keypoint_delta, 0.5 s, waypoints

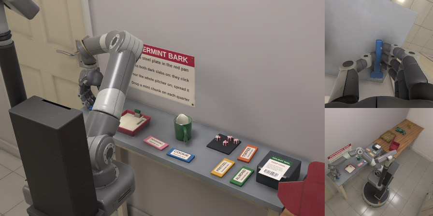R -366 1010 1779, -3 100 1, -92 -3 39, 12, tips 0 -20 175, 30 16 177, 0 15 178, -30 14 178. Camera 1049, -2 51 86, 100 5 0

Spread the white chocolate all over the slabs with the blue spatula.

R508451501471498478497498478t500525489i500487495m500486495r500486494
